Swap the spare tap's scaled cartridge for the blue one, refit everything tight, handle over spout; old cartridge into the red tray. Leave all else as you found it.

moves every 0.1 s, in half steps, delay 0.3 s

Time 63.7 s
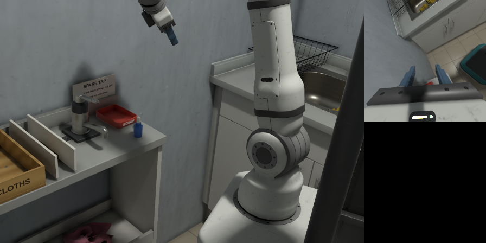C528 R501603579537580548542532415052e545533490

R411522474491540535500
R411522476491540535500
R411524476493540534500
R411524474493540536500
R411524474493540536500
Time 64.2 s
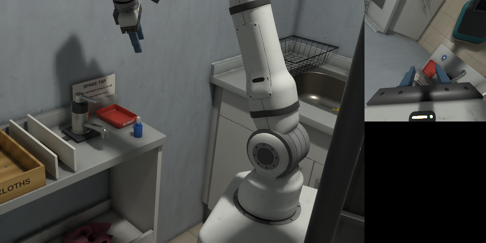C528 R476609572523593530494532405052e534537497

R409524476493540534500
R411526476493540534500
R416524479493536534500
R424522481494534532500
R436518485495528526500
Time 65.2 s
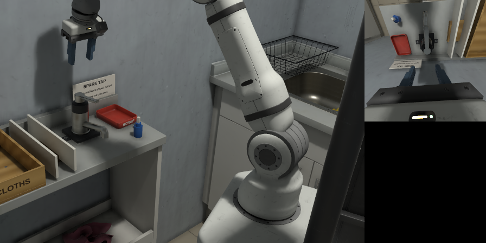C528 R435620562484597517430501429052e520545502

R500500500
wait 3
R502504500
R502514500e502514500
R500530500e500532500
R500544500e500544500
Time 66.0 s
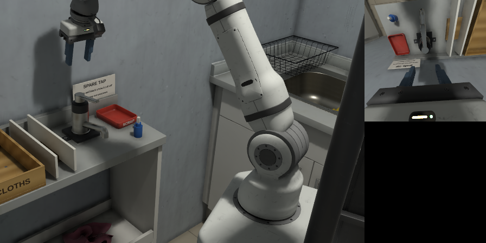C528 R434621561483597517429500430052e520545502

R500554500e498546502
R500552500e498546502
R500546500e500544500
R500540500e502542500
R500540500e502542500
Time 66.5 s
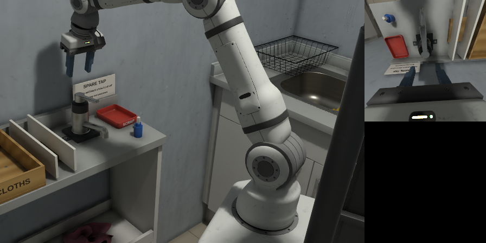C528 R434631561484597517429501430052e520553502

R500542500e500542500
R500542500e500542500
R500540500e500542500
R500540500e500542500
R500534500e502542500
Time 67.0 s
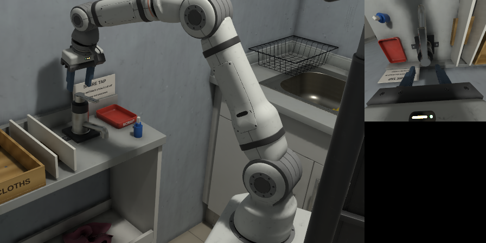C528 R434642561483597517429501430052e520564502

R500522500e504534499
hold
hold
hold
hold
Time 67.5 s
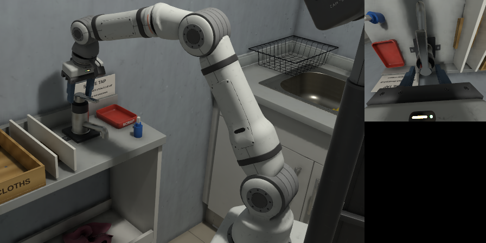C528 R434650562483597517429500430052e520575502

hold
R502500498
R503500495498500500460
R503500495498498500460
R502500498500498500460
R500500500500500500460
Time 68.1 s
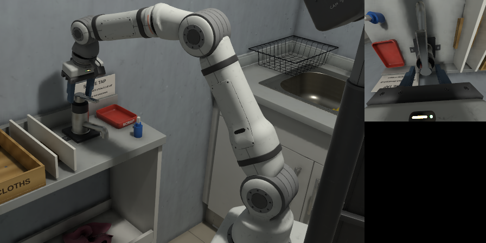C528 R434650561483597517429500430052e520575502

R500500500500500500462
hold
hold
R500496500
R500492500
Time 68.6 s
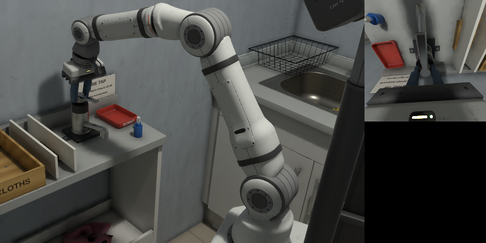C528 R434650561483597517429500429029e520575501

R500486500
R500480500
R500472500
R500466502
R502460500
R500478500
R498478500
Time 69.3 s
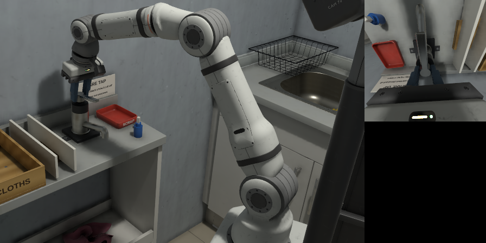C528 R434648561484597516429500429029e520575501

R500474500
R500476500
R500478500
R502486500
hold
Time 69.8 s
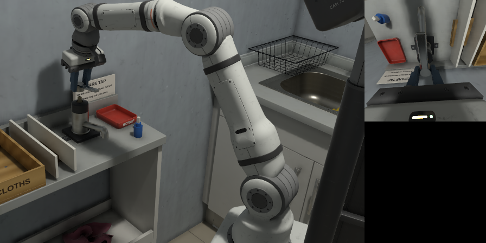C528 R434641561483597517430500429029e521574501

hold
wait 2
R518510498500498502500
R538524498501494504500
R559542498504482511500
R563560499508470519500
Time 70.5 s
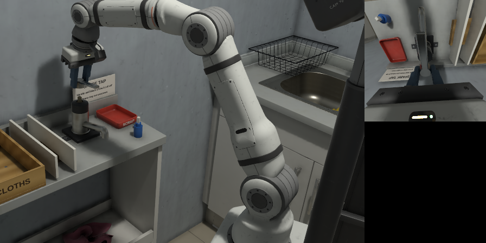C528 R435639561483597517430500429029e522574501

R563574499511462522500
R557578498513460524500
R547582498515462523500
R538584498515468521500
R529582500513478514500
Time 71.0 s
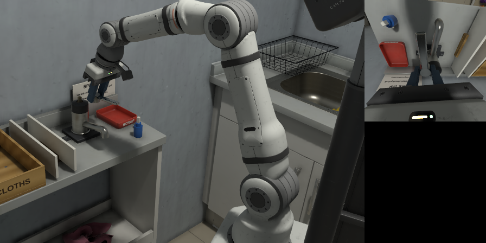C528 R447651560468593517445496417029e535567496

R518578500508486507500
R508562500505494503500
R502544500
R500522498
R500508498500498500513
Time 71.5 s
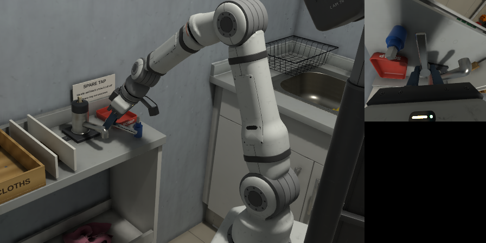C528 R456673560450585517467500406029e538566499

hold
hold
hold
hold
hold
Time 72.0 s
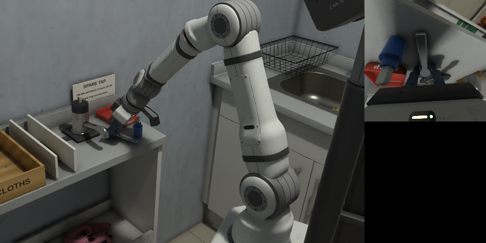C528 R457679560450585517468500405037e536568501

R500474500
R498444500
R496416501500502500500
R490406500498504498526
R474404501497508496500
R457412501497514495500
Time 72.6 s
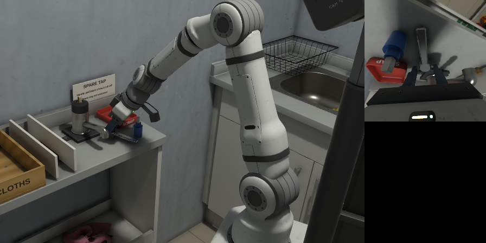C528 R456674560449585517468500405042e538566499

R437426503496522491500
R425442502496526491500
R423468502496526491500
R431494502496524493500
R455526501497516495500
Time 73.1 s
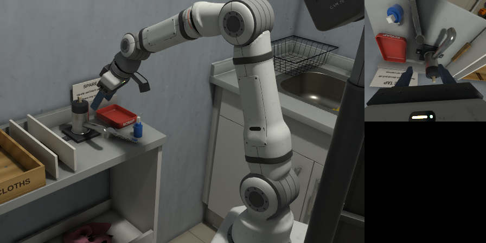C528 R448651560455587520459500409068e540564494

R480550500
R496554501
R500542500
R500524498
hold
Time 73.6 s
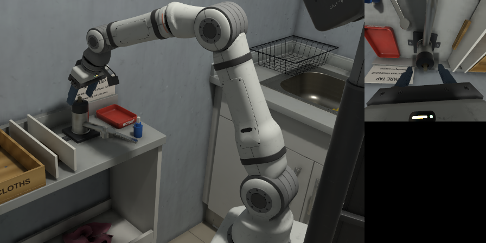C528 R434652561464590524444500417068e528570497

hold
hold
hold
R500498502500502500500
R498498502500502500460
R498500502500502500460
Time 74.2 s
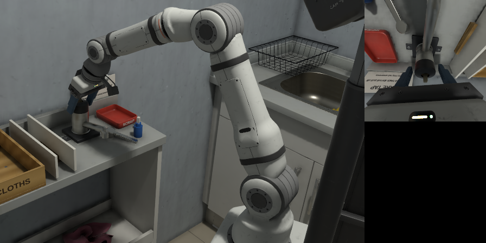C528 R434658561464590524444500417068e526571498

R500500500500500500460
R502500500500500500460
R502498500500500500490
R502498500500500500490
R502498500500500500490
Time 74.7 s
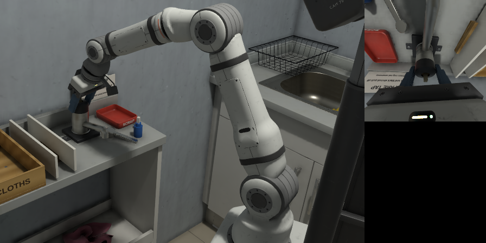C528 R434657561464590525444500417051e526571499

R502494500
R502490500
R502486500
R502478500
R502480500
R500486500
R500482500
R500476500
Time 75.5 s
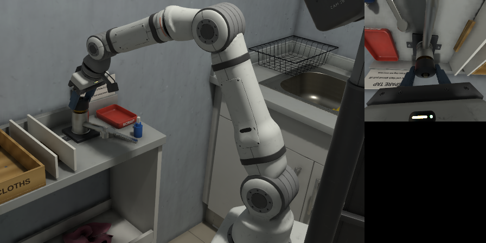C528 R434654561464590525443500418050e527570498

R500472500
R500468500
R500466500
R500468500
R500476500
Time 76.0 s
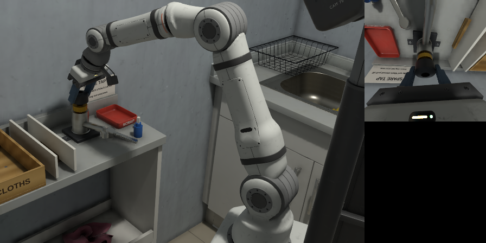C528 R434649561464590525443500418050e528570497

R500482500
hold
hold
R500500500
hold
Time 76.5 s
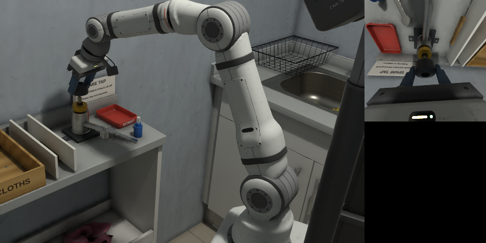C528 R434643561464590525443500418050e529569496

hold
R506498480
R513498456
R522504428500498500500
R527520415500496500500
R528536408500496500500
R528548412500496500500
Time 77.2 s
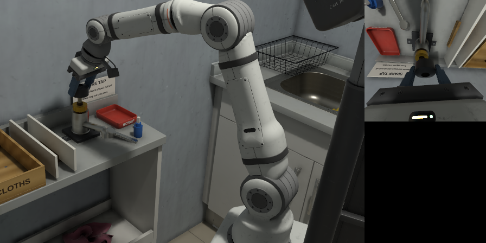C528 R435642555464590525444500417050e531567494

R524562419500494498500
R522574430
R517584445498496498500
R512588461
R507582476500498500500
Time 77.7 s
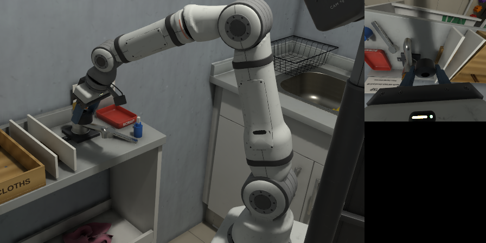C528 R442654533464590524447501415050e539563484

R503572487
R503554495
R500538500
R500520500
R502506500500500500513
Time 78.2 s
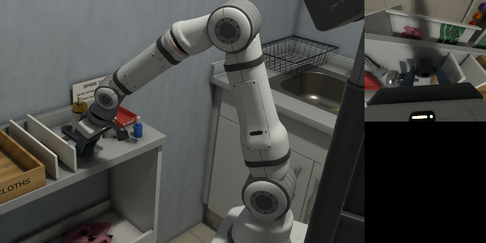C528 R444675526463590523448501414050e534565485

hold
hold
hold
hold
hold
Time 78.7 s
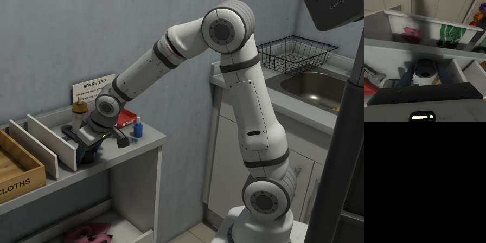C528 R444679526463590523448501414063e531566486

R498472500
R498440502498502500500
R499414506492514502500
R497406515486528503490
R493416524478546503500
R492430528474558503500
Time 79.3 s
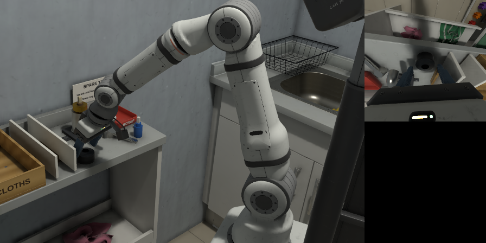C528 R444671526463590522447500415063e534565485

R491448533472566502500
R489456533472568502500
R489464535472570504500
R491470535474570503500
R491476535476572501500
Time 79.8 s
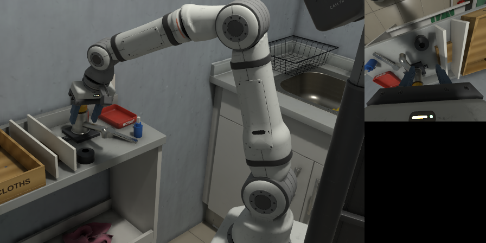C528 R442652533471594518415483450053e538563485

R489480533477572499500
R491484533479572498500
R491486533481572498500
R491488535481574498500
R491494535483574497500
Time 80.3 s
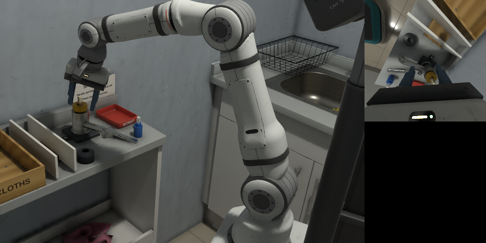C528 R440645541479597512404478515053e532566490

R491496535483574495500
R491498533485574495500
R491504535487576495500
R491508533488574492500
R491516533490574492500
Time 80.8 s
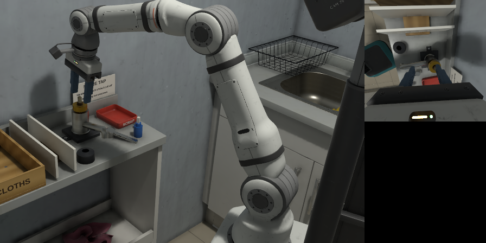C528 R437643550489599507434488574053e523572497

R491526533492572491500
R493540526494560493500
R496552519497544495500
R498554511500524498500
R501544504
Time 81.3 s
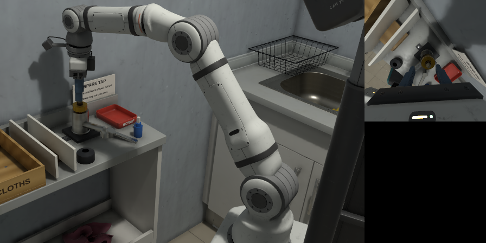C528 R435647559498600501492499600053e514580506

R502522500500500500500
hold
R500500500
hold
hold
